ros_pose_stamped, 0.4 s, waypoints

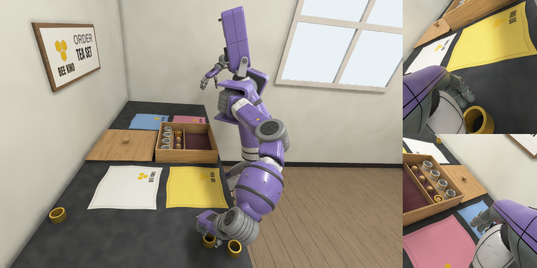R 365 -260 283, 0 0 -100, 53 85 0, 96, tips 15 -12 123, 21 106 124, 4 106 125, -13 107 122. L -70 603 37, 0 -1 -100, -90 43 0, 57, tips 15 -11 125, 24 -83 126, 6 -83 125, -10 -40 66. Base. Camera -171 985 648, 36 -79 -49, -88 -46 10
right_pose: {position: {x: 0.3649, y: -0.2600, z: 0.2826}, orientation: {x: -0.276, y: -0.961, z: 0.000, w: 0.001}}
right_gripper: {position: 0.0960}
right_thumb: {thumb_x: 0.0150, thumb_y: -0.0122, thumb_z: 0.1230}
right_index: {index_x: 0.0211, index_y: 0.1058, index_z: 0.1242}
right_middle: {middle_x: 0.0040, middle_y: 0.1064, middle_z: 0.1253}
right_ring: {ring_x: -0.0125, ring_y: 0.1068, ring_z: 0.1216}
left_pose: {position: {x: -0.0699, y: 0.6028, z: 0.0375}, orientation: {x: 0.536, y: -0.844, z: 0.002, w: 0.003}}
left_gripper: {position: 0.0572}
left_thumb: {thumb_x: 0.0149, thumb_y: -0.0107, thumb_z: 0.1247}
left_index: {index_x: 0.0240, index_y: -0.0828, index_z: 0.1256}
left_middle: {middle_x: 0.0061, middle_y: -0.0830, middle_z: 0.1254}
left_ring: {ring_x: -0.0099, ring_y: -0.0404, ring_z: 0.0661}
base: {forward: 0.0000, left: 0.0000, turn_left: 0.000}

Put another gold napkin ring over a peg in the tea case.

right_pose: {position: {x: 0.3648, y: -0.2599, z: 0.2826}, orientation: {x: -0.276, y: -0.961, z: 0.000, w: 0.001}}
right_thumb: {thumb_x: 0.0149, thumb_y: -0.0120, thumb_z: 0.1231}
right_index: {index_x: 0.0211, index_y: 0.1056, index_z: 0.1243}
right_middle: {middle_x: 0.0039, middle_y: 0.1063, middle_z: 0.1253}
right_ring: {ring_x: -0.0126, ring_y: 0.1067, ring_z: 0.1216}
left_pose: {position: {x: -0.0699, y: 0.6029, z: 0.0317}, orientation: {x: 0.536, y: -0.844, z: 0.001, w: 0.002}}
left_gripper: {position: 0.0575}
left_thumb: {thumb_x: 0.0151, thumb_y: -0.0104, thumb_z: 0.1247}
left_index: {index_x: 0.0240, index_y: -0.0830, index_z: 0.1256}
left_middle: {middle_x: 0.0061, middle_y: -0.0832, middle_z: 0.1255}
left_ring: {ring_x: -0.0099, ring_y: -0.0404, ring_z: 0.0662}
base: {forward: -0.0002, left: 0.0001, turn_left: 0.000}
